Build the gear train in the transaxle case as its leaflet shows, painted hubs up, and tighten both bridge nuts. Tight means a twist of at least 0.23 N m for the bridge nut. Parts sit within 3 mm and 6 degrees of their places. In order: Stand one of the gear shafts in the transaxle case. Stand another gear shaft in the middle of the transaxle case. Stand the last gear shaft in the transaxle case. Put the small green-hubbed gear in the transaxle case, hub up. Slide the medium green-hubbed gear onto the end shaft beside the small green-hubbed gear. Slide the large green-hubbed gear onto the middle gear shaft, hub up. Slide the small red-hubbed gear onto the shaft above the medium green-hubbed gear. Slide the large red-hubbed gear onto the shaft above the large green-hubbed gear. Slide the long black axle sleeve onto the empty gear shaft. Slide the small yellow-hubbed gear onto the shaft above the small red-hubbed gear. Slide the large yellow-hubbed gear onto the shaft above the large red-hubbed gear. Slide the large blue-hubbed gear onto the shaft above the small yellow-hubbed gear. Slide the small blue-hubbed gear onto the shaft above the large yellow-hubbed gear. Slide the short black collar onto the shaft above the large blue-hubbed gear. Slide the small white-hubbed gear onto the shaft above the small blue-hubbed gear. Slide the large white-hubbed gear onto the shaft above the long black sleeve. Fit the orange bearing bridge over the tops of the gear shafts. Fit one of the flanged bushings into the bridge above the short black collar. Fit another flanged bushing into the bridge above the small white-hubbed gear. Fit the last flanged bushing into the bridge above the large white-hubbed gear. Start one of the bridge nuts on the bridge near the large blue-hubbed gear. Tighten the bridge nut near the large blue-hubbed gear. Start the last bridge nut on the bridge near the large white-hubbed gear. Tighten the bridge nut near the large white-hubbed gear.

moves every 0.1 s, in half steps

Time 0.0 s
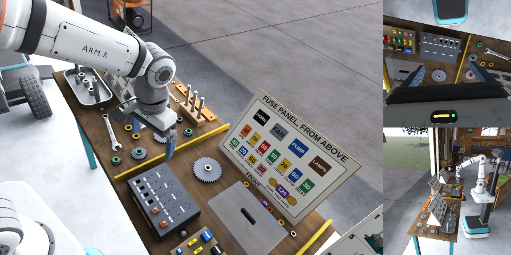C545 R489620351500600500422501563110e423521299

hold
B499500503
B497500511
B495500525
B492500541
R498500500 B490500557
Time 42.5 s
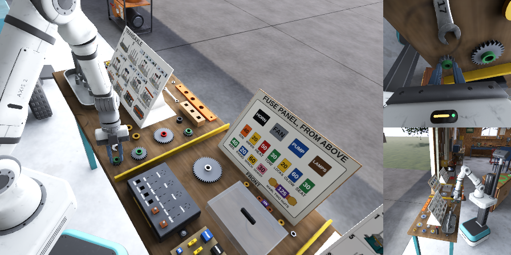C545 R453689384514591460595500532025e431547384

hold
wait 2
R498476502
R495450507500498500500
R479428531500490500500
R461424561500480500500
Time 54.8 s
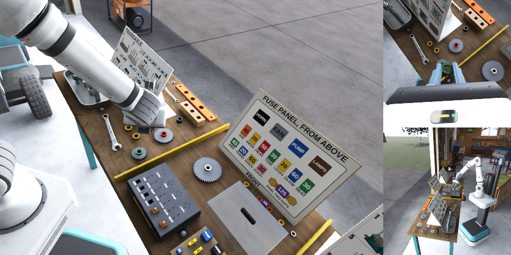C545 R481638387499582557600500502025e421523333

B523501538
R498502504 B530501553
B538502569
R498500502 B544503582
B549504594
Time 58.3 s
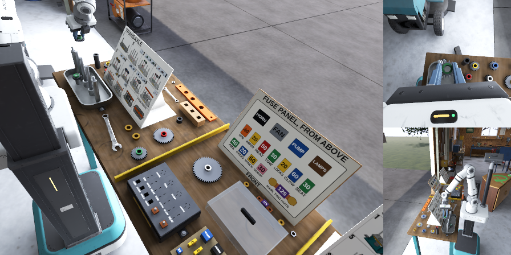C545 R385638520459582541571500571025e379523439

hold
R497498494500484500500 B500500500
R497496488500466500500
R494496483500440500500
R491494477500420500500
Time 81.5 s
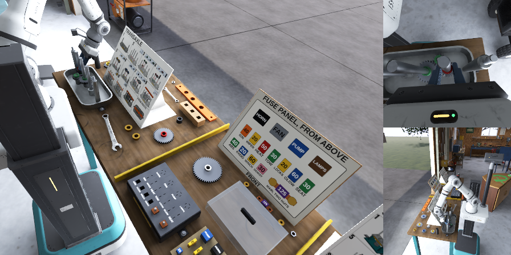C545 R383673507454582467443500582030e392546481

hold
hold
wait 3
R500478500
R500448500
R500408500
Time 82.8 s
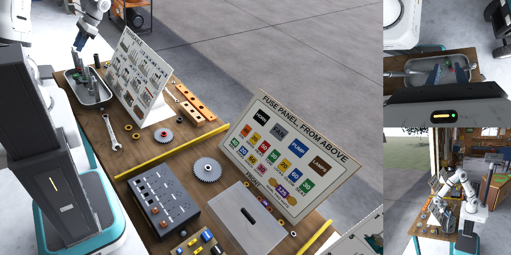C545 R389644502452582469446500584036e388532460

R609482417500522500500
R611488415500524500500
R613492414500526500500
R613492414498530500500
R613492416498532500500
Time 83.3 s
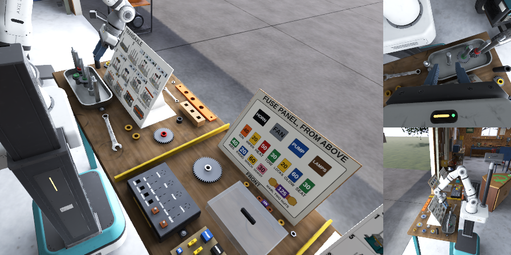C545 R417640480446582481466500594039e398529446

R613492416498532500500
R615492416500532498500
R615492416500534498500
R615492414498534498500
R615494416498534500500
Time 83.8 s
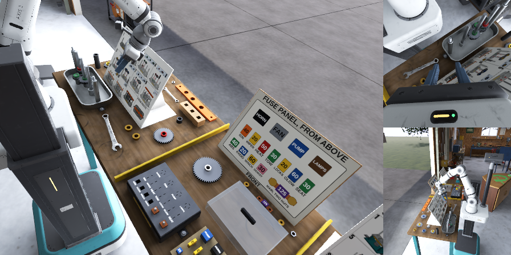C545 R445638459443582497494500600039e411531435

R615494416500532500500
R615494416500530500500
R613500416498530498500
R611514419498528500500
R596550428500522500500
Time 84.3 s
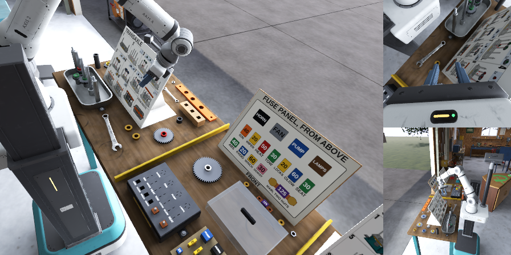C545 R473637438444582512521500598039e427540425

R581588438500516500500
R563618452500512498500
R552630462498508498500
R544634467500506498500
R541628471500506498500
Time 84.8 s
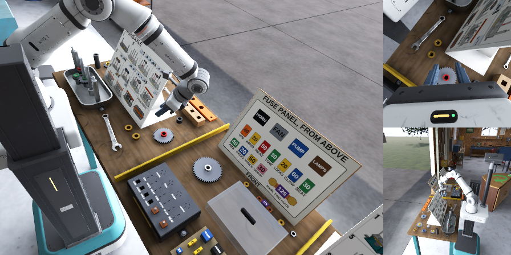C545 R489663426445582518531500595039e447559418

R528606479
R515576488
R504542498
hold
R500502500
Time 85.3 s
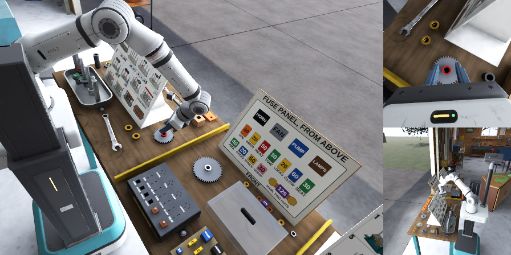C545 R493680423446582519533500595039e455570416

hold
hold
hold
R500516498
R499534494
R499542494500502502500
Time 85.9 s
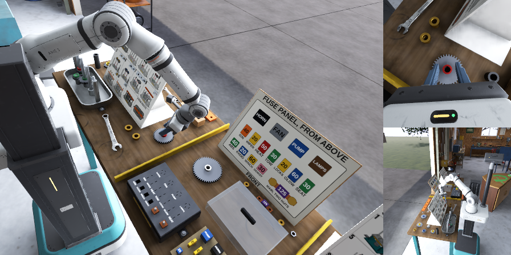C545 R493684422446582519533500594039e456572415

R500538498
R500522500
hold
R500500500
R500500500500500498461
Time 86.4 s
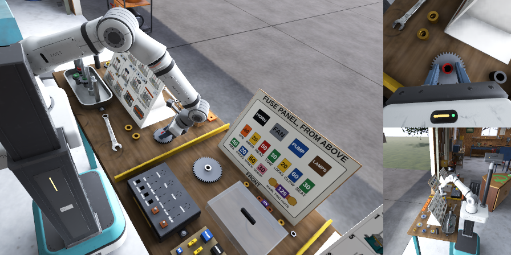C545 R493688422446582519533500594039e458576415

hold
hold
hold
hold
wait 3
R498474500
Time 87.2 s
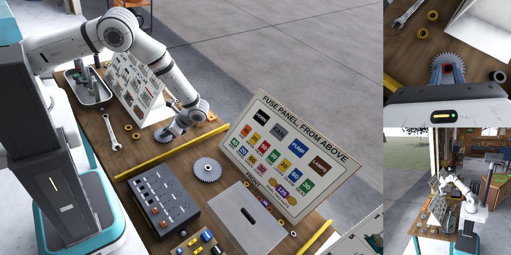C545 R493688422446582519533500594025e458575415

R498446502
R495402505500498500500
R489372507
R483354512500496500500
R478352517
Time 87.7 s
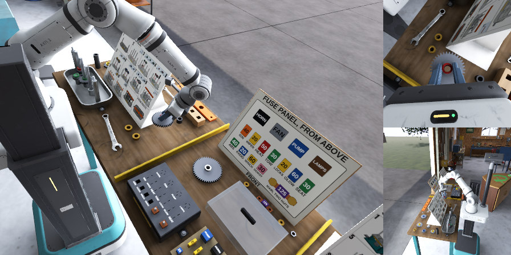C545 R490661424446582518532500595023e448560416

R472356521500496502500
R463364528500494502500
R439394543500486502500
R414430560500480502500
R394466575500474502500
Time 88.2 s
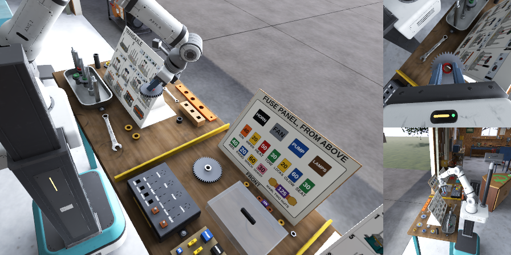C545 R475635435444582512521500598024e430542422

R386488580500470500500
R381498582500466500500
R381500582500464502500
R381500584500462502500
R383500582500462502500
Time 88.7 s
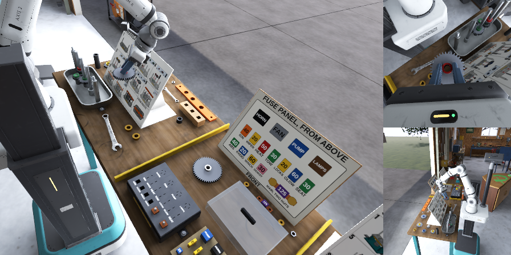C545 R446635456443582494491501600024e411531433

R383500582502460500500
R381502582502460502500
R381502584500462502500
R383502584500464502500
R383500584500468500500
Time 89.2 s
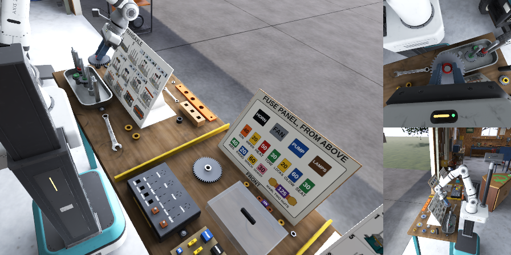C545 R416636476448582476458501591024e396527442

R383502584502470500500
R387504582500474502500
R398512576500480502500
R428526555500488502500
R459536531502494502500
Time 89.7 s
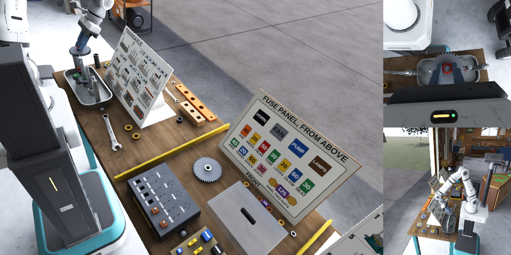C545 R393639494454582467442501582024e387528453

R485528512
R496512504
R500500502500500500500
R500498500
hold
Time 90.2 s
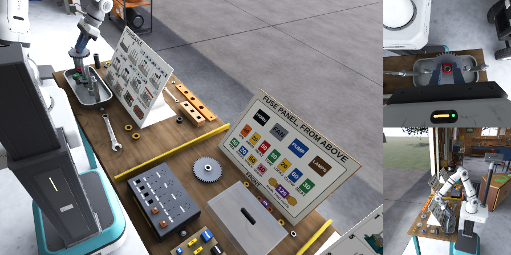C545 R392642495453582467442500582024e388529456

R500504500498502500500
R500516500498506500500
R500524500500506502500
R500528500500504502500
R500530500
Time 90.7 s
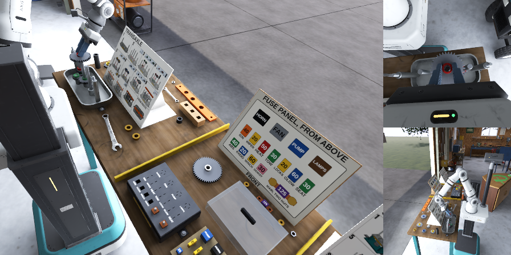C545 R392648495452582468445500583024e389531458

R500538500
R500552500
R500570500
R500580500
R500582500
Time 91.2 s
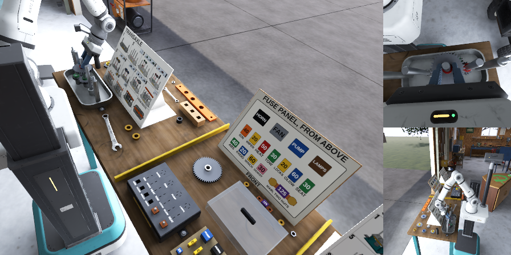C545 R391664495452581468445500583024e395538468

R500568500
R502546500
R502524500
hold
R500500500
hold
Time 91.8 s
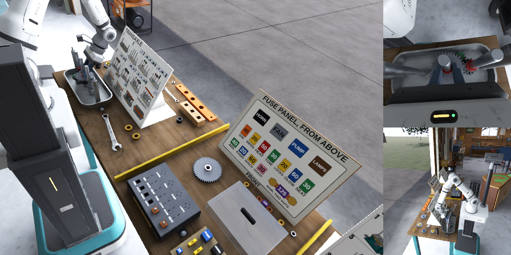C545 R392673495452582468445500583024e399544475

hold
R500498500
hold
hold
hold
R500500500500500500511
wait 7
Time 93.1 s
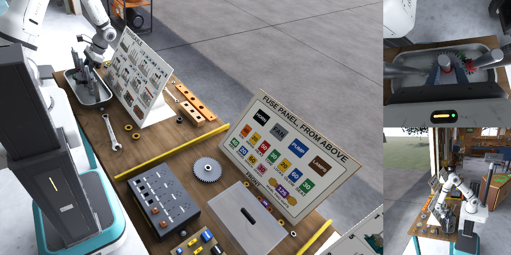C545 R392673495452582468445500583035e399544475

R500476500
R500448500
R500408500
R498384504500500500506
R501386524500496500500
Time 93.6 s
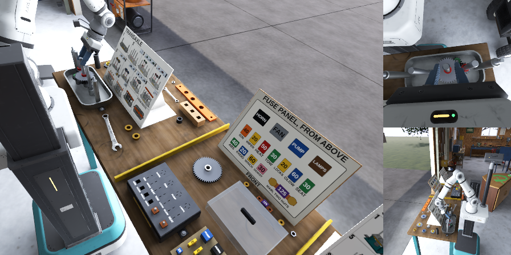C545 R392654495452582468445500583035e393535465

R500412548500488500500
R502462586498472500500
R501506615498458500500
R503540633498450502500
R503550633500448502500
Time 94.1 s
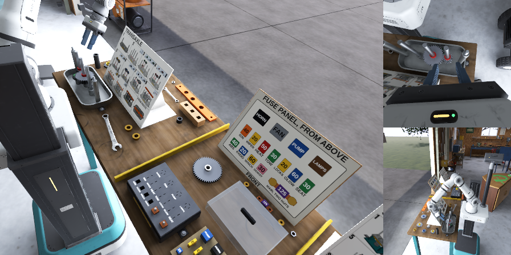C545 R393650520464581455422500563041e390541476

R503556627502452500500
R501560617502458500500
R502562582502474500500
R501558544500488500500
R502536514502496500500
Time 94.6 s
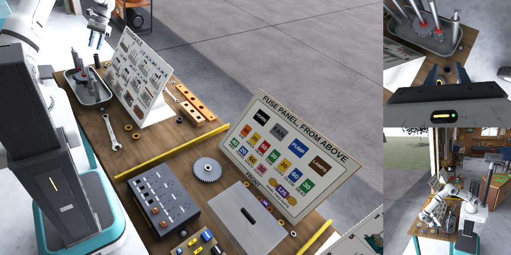C545 R393664541476581447409501542041e388562498

hold
hold
hold
hold
R502516496
R503532494
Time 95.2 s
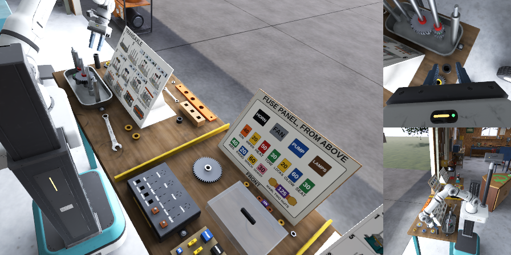C545 R393666541477582448409500541041e388564499

R503542494
R502542498
R500542498
R500536498
R500522500
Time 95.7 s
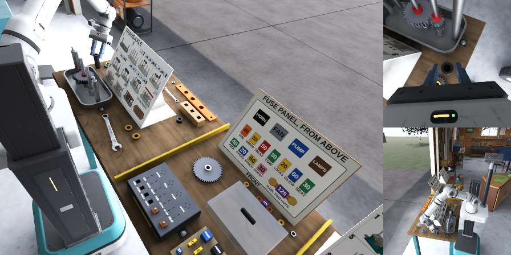C545 R394676540476582448409500541041e389569502

hold
hold
R500498500500500500460
hold
hold
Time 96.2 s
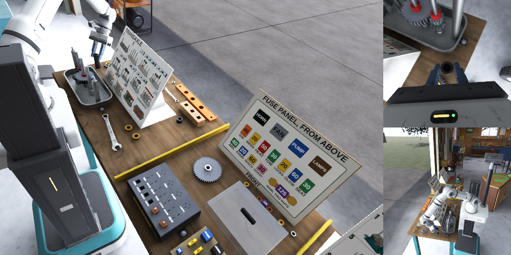C545 R394677540476582448409500541029e389570503

hold
hold
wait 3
R500478498
R501454494500502500500
R505422473500504500500
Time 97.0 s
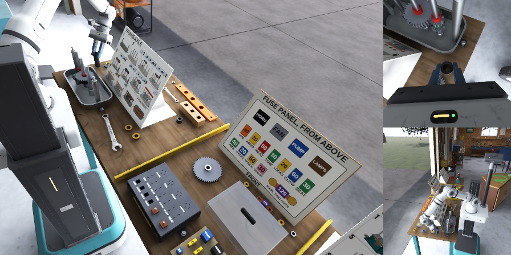C545 R394673540476582448409500542026e389567501

R510404448500508500500
R513398424500516500500
R515404408498522500500
R515408402498526500500
R515408402498528500500
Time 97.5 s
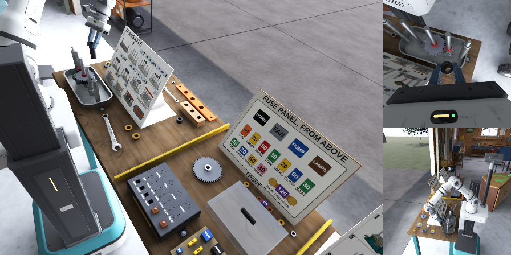C545 R397650521469582452416500554026e390545481

R514408400500528500500
R516410399498530502500
R516420393498530502500
R517434389498530500500
R517456389498528500500
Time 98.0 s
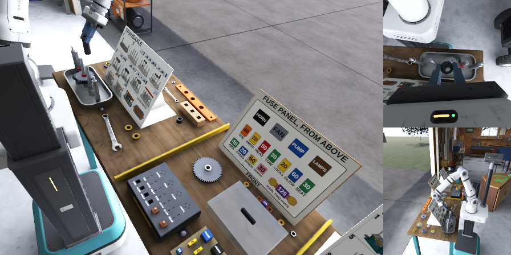C545 R400630495458582462433500574026e387528452

R516478399498522500500
R512506430498514500500
R508526461
R504524485500502500500
hold
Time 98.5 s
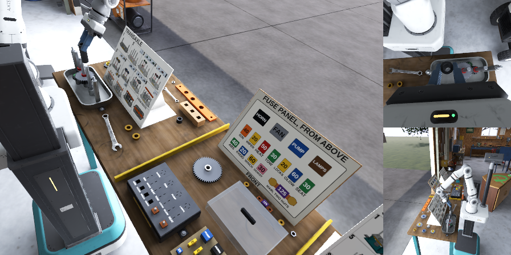C545 R402631479453582466442500581026e386525442

hold
hold
hold
R500512500
R500524498
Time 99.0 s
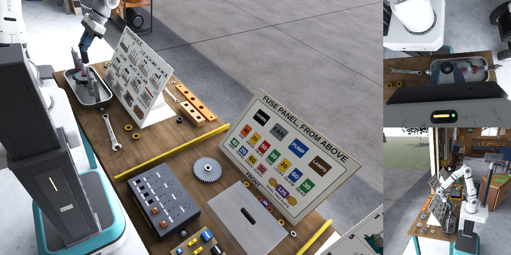C545 R403632479453582467442500581026e386525442

R500530498
R500528500
R500532500
R500540500
R500552500
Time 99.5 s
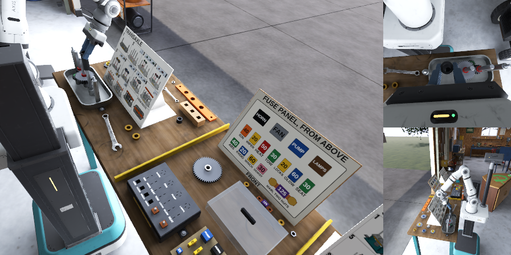C545 R402641479453582467442500581026e390527447

R500564500
R500576500
R500584500
R500580500
R500568500
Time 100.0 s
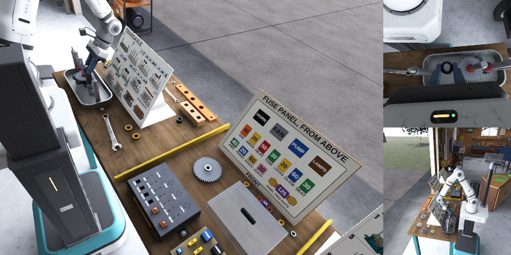C545 R402660479453582467442500581026e399534459

R500548500
R500532500
R500514500
R500504498
hold
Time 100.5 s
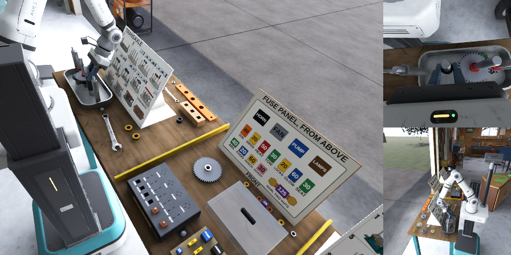C545 R402667479453582467442500581026e403538464

hold
R500498500
hold
hold
hold
R500500500500500500511
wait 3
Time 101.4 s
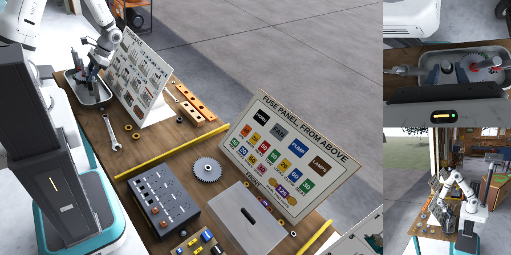C545 R402667479453582467442500581037e403538464

hold
hold
R500480500
R500454500
R500418500
R499396506500500500503
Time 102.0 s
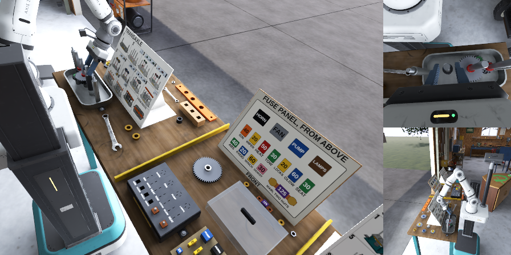C545 R402656479453582467442500581037e398534458

R490404531498496500500
R481432563498492500500
R475476596498488500500
R473514616500482502500
R478542621500478502500
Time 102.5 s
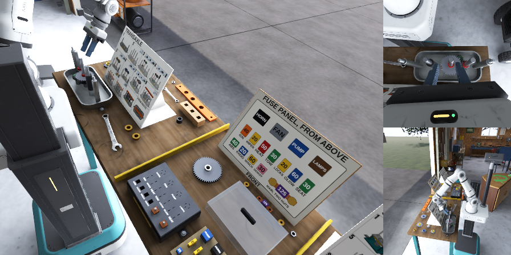C545 R398647499457582462433500575040e391533461

R488556624500478502500
R502562621500478500500
R514566619500478500500
R526568616502478500500
R535572613502480500500
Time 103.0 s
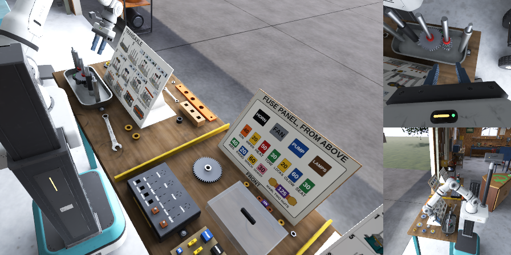C545 R401662529466582454420501560040e395553488

R538578602502484500500
R536582588500488500500
R525576558500492500500
R513562527
R505536505
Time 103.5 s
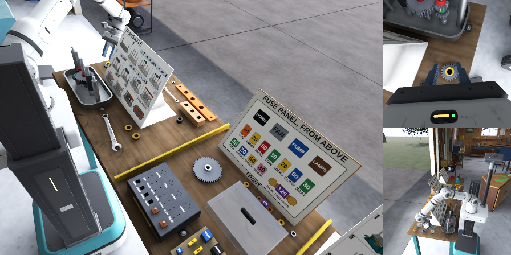C545 R407679545469581451416501554040e399576503

R502514500
R500504500502500500500
hold
hold
R499516506
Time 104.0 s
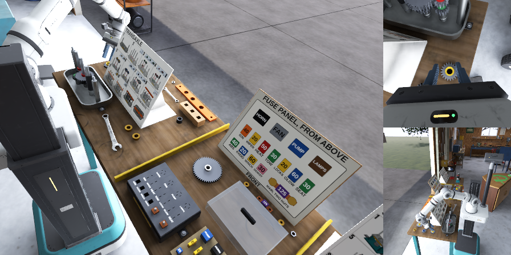C545 R407680545469582452416500554040e399577504

R497532512
R497542512
R499538506
R500524500
hold
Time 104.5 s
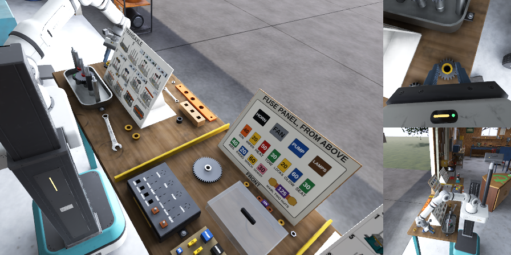C545 R407688547469582451416500554040e399583507

hold
R500498500500500500460
hold
hold
hold
hold
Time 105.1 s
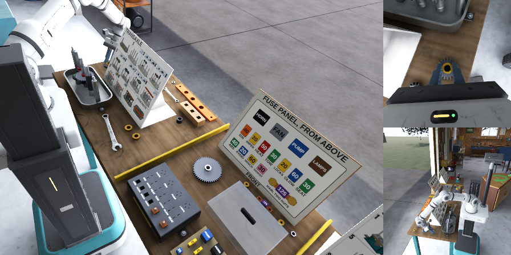C545 R407688547469582451416500554024e399583507

hold
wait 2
R500476498
R497446492
R485410472502506500500
R470390447500512500500
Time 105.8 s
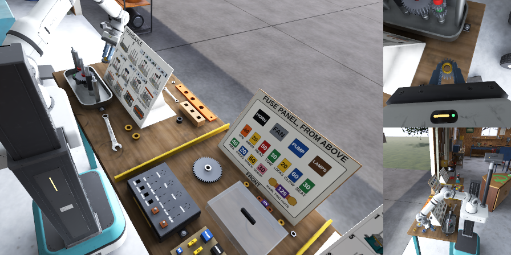C545 R405676543468582453417500556024e398575503

R457382426500518500500
R452384417498522502500
R450388413498528502500
R447390411498530500500
R445402404498530500500
